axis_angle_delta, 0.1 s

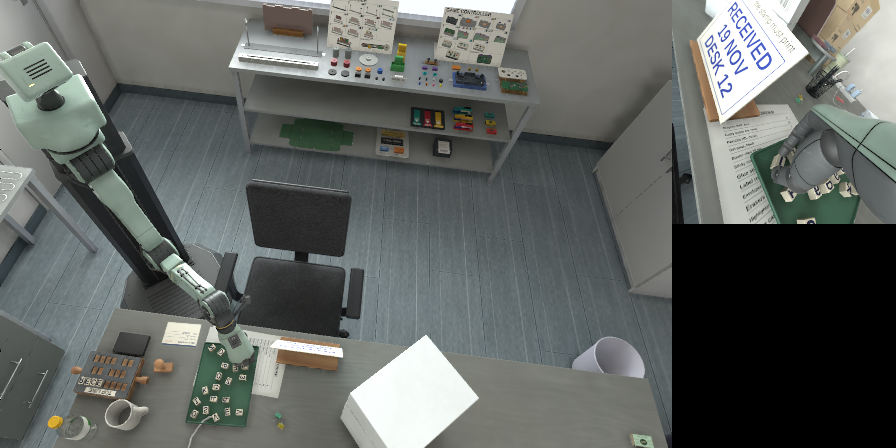R 699 131 29, 0 0 -100, 100 -7 0, 6, tips 19 37 148, 21 73 150, 8 52 83, -13 49 74. Base. Camera 1165 103 1500, -43 35 -84, 57 82 5

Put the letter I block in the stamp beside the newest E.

position: 0.0 -0.1 1.0; gripper: 0.0; thumb: 0.2 1.2 -0.4; index: 0.1 -1.0 -0.3; middle: 0.0 0.0 -0.4; ring: 0.0 0.0 -0.3
base: 0.0 0.0 0.0
